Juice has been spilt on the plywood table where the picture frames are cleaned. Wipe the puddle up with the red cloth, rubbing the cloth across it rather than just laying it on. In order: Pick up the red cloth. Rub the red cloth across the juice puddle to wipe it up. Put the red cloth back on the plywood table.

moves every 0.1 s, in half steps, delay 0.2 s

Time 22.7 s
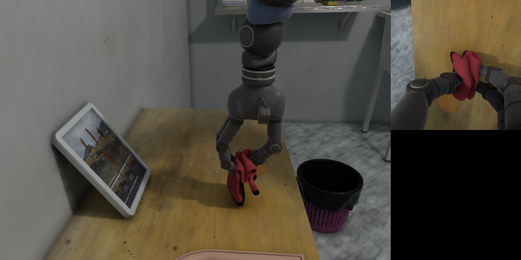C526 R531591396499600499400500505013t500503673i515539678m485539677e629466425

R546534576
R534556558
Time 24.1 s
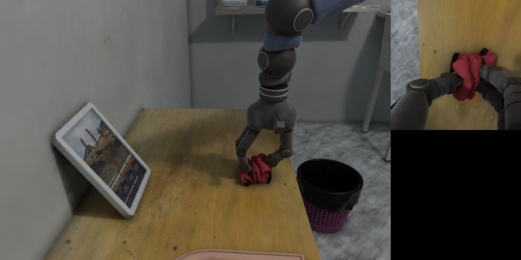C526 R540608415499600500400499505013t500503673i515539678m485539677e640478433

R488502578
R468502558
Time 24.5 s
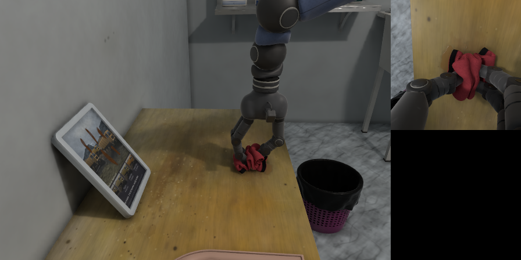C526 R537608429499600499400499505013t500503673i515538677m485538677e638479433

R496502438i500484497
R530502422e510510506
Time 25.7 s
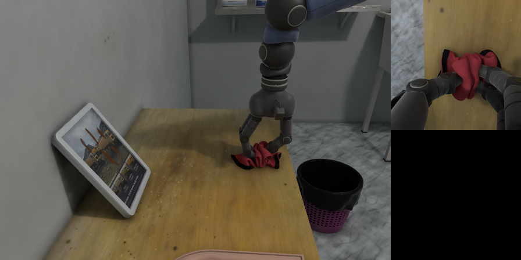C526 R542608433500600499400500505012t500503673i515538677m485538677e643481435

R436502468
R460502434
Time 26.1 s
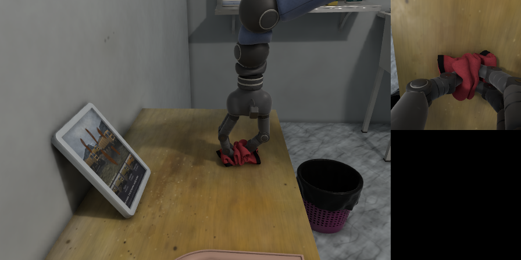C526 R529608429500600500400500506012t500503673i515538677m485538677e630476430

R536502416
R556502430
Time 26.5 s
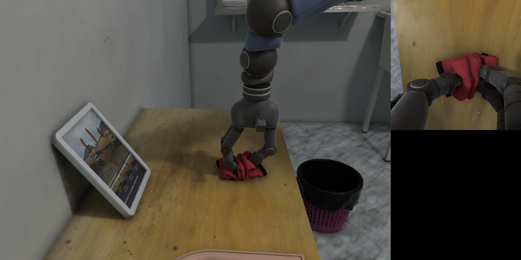C526 R535608414499600501400499506013t500503673i515539678m485538678e634476431

R584502502
R570502536
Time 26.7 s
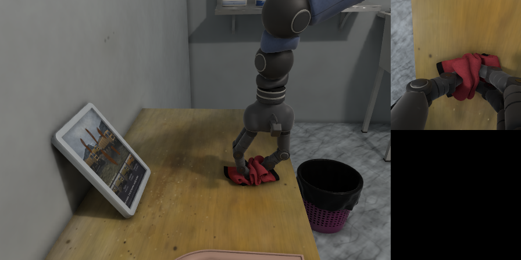C526 R543608410499600501400499506013t500503673i515539678m485538678e641480434

R550502562e552524516
R522502578e518492500
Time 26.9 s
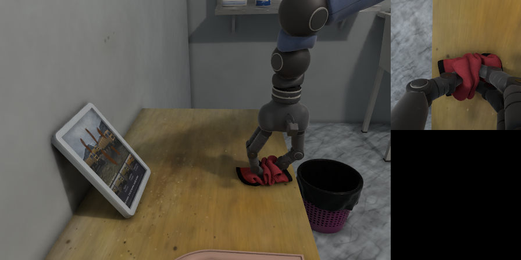C526 R550608413498600500400498505013t500503673i515539678m485538678e650485437

R498500582e490478492
R474500580
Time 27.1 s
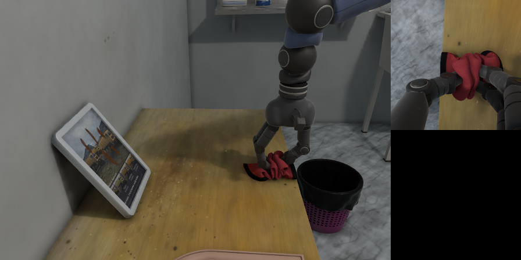C526 R552609421498600499400499505013t500503673i515538678m485538678e654485438

R458502574
R440502558
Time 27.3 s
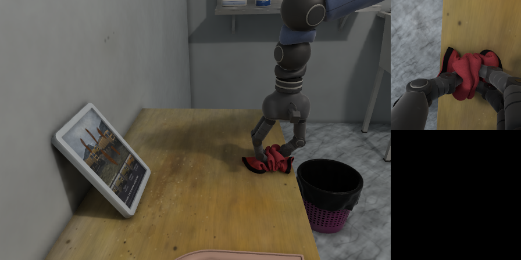C526 R550608429499600499400499505013t500503673i515538678m485538678e652483437

R430500542
R420500514
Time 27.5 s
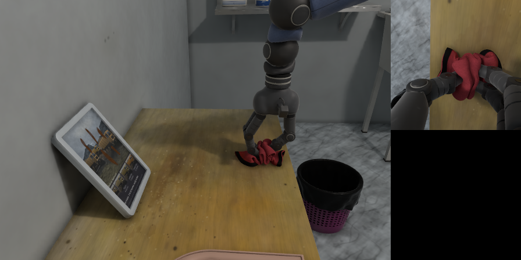C526 R545608436500600499400500505012t500503673i515538677m485538677e646480435

R422502486
R438502454
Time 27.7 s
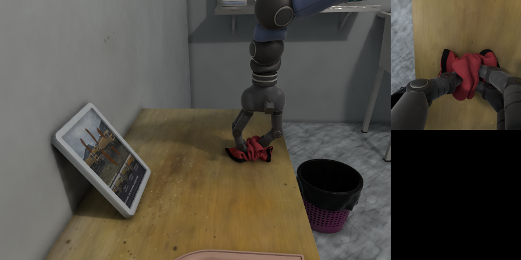C526 R537608438500600499400500506012t500503673i515538677m485538677e637477432

R460502428
R488502416
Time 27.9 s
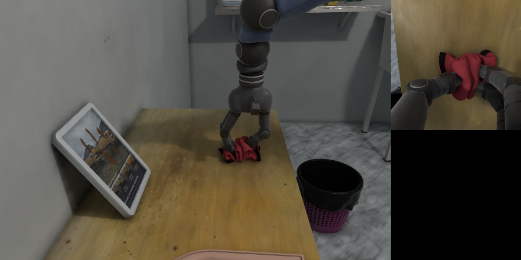C526 R530608435500600500400500506012t500503673i515538677m485538677e629475429

R512502412
R534502414
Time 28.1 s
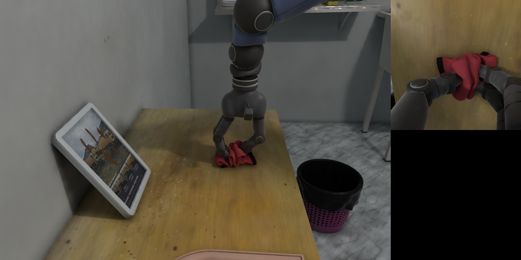C526 R528608427500600501400500506013t500503673i515538677m485538677e627474428

R552502424
R562502442
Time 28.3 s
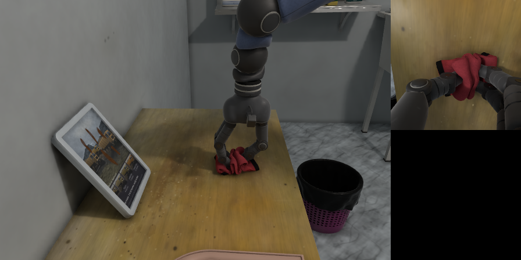C526 R530608418499600501400499506013t500503673i515538678m485538677e629474429

R564502458
R542502476
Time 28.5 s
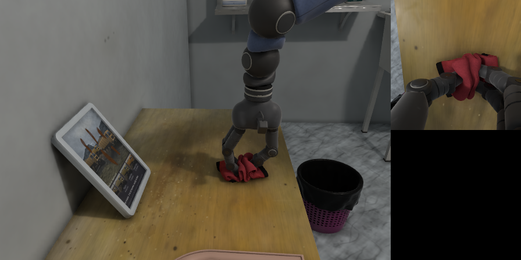C526 R536608412499600501400499506013t500503673i515539678m485538678e634475430

R520502490
R506502496
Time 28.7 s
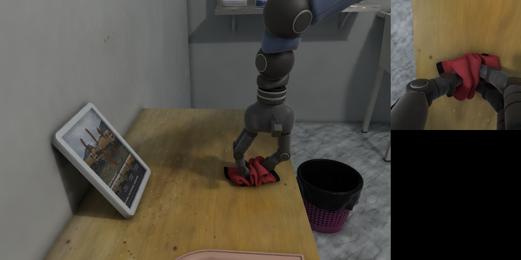C526 R540608410498600500400498506013t500503673i515539678m485538678e638476432

hold
R506498496
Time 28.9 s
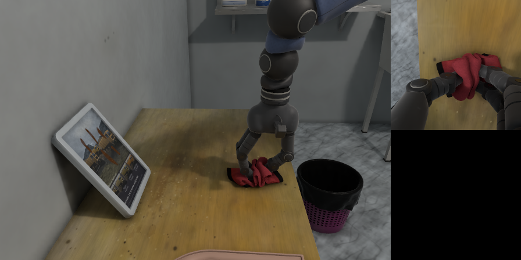C526 R540608410499600500400499506013t500503673i515539678m485538678e638476432

R506474498
R502444496
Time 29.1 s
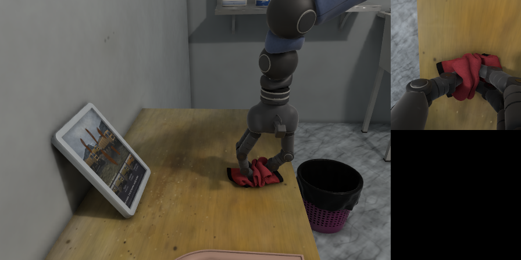C526 R541608410499600500400499506013t500503673i515539678m485538678e638476432

R490416480
R478408458
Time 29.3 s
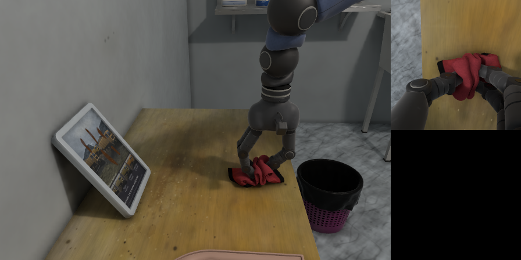C526 R541604410499600500400499506013t500503673i515538678m485538678e639474431

R460434432
R446464414
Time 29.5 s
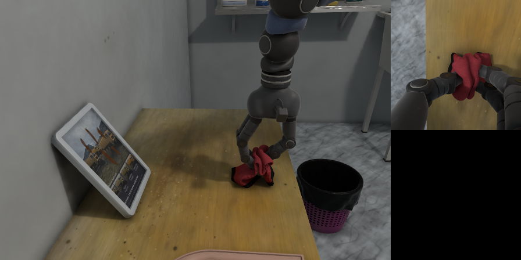C526 R539594406499600500400499506013t500503673i515538678m485538678e638469429

R440490404e414474458
R440498400e412484458
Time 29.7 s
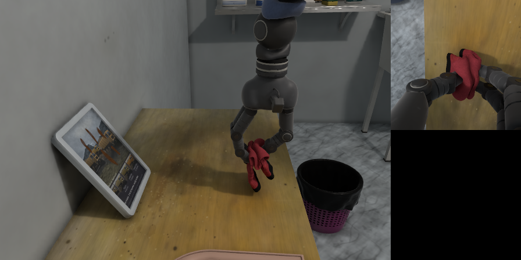C526 R533590397500600500400500506013t500503673i515538678m485538678e631464424

R444512404
R446526410
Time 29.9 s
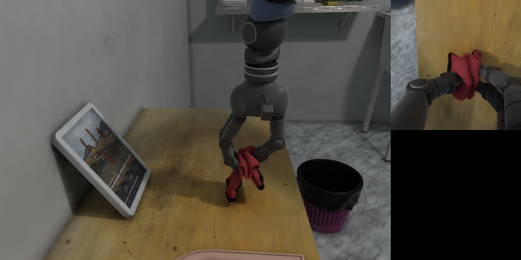C526 R527591388501600501400501506013t500503673i515538678m485538678e622461420

R462550436
R480568462
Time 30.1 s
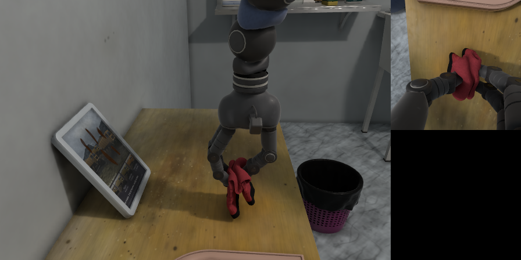C526 R521593378501600501400501506013t500503673i515538678m485538678e612460415

R494562486
R500542498
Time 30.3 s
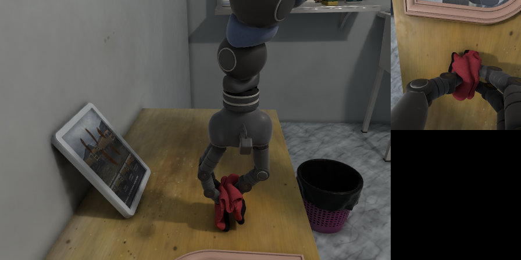C526 R518600374501600501400501506013t500503673i515538678m485538678e606462412

R502518500
hold
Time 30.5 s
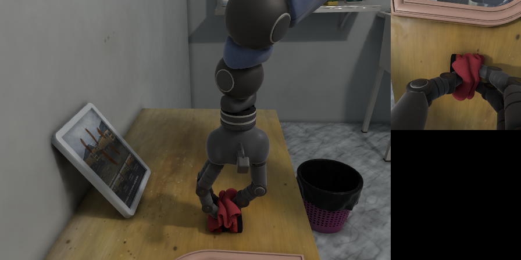C526 R518605373501600500400501506013t500503673i515538678m485538678e604465413

R502498498
hold
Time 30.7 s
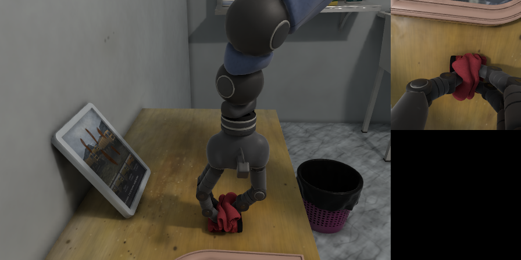C526 R518606373500600500400500506013t500503673i515539678m485538678e604465413

hold
hold
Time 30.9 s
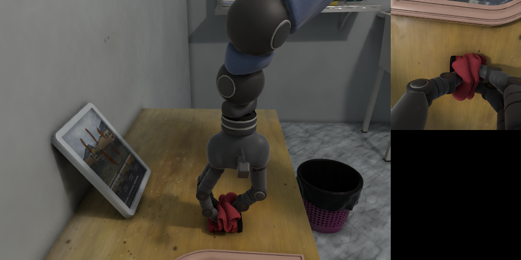C526 R518606373500600500400500506013t500503673i515539678m485538678e604465413

hold
hold
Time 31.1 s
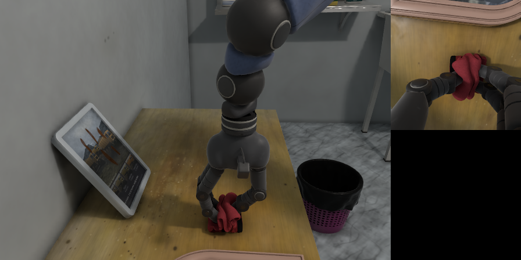C526 R518606373500600500400500506013t500503673i515538678m485538678e604465413

hold
hold
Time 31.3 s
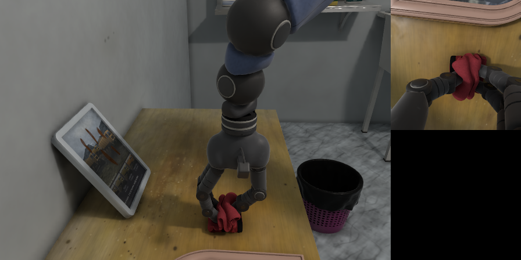C526 R518606373500600500400500506013t500503673i515539678m485538678e604465413

hold
hold
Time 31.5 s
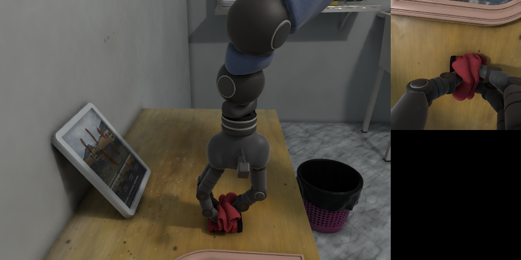C526 R518606373500600500400500506013t500503673i515539678m485538678e604465413

hold
hold
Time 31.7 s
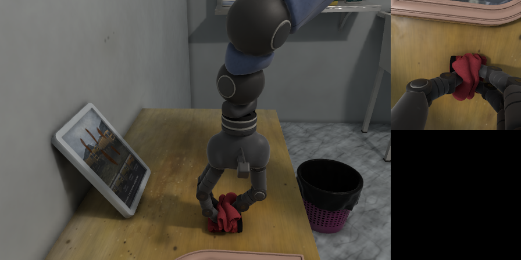C526 R518606373500600500400500506013t500503673i515539678m485538678e605465413

hold
hold
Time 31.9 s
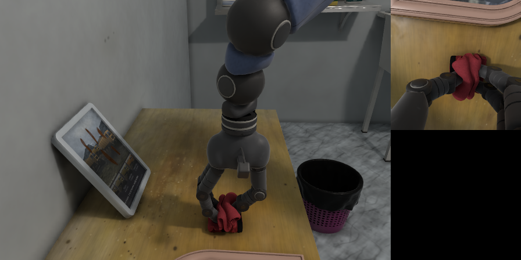C526 R518606373500600500400500506013t500503673i515539678m485538678e605465413

hold
hold
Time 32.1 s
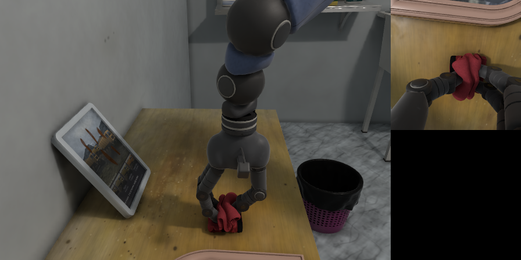C526 R518606373500600500400500506013t500503673i515539678m485538678e605465413

hold
hold
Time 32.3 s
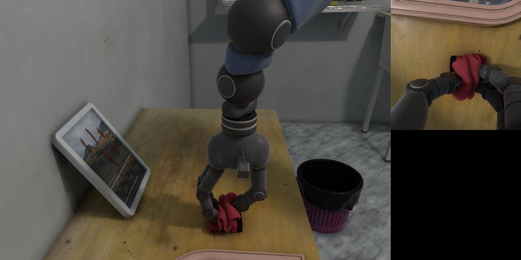C526 R518606373500600500400500506013t500503673i515539678m485538678e605465413

hold
hold
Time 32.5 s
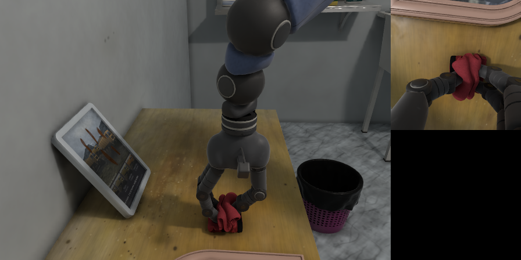C526 R518606373500600500400500506013t500503673i515539678m485538678e605465413

hold
hold
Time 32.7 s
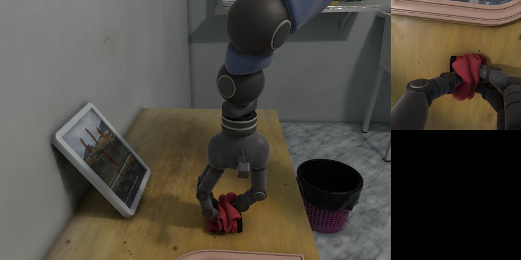C526 R518606373500600500400500506013t500503673i515539678m485538678e605465413

hold
hold
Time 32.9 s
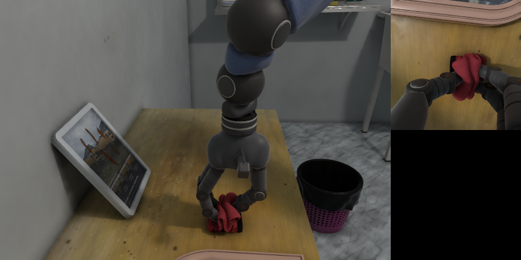C526 R518606373500600500400500506013t500503673i515539678m485538678e605465413

hold
hold
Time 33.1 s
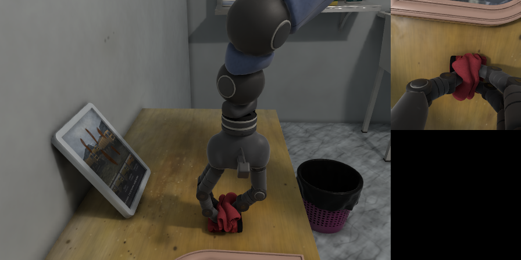C526 R518606373500600500400500506013t500503673i515539678m485538678e605465413

hold
hold
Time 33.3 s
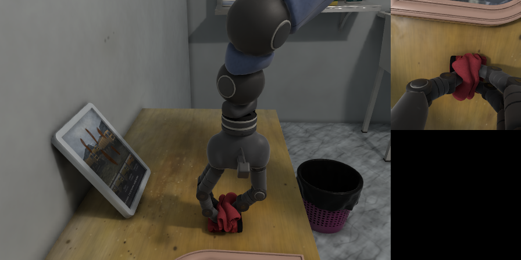C526 R518606373500600500400500506013t500503673i515539678m485538678e605465413

hold
hold
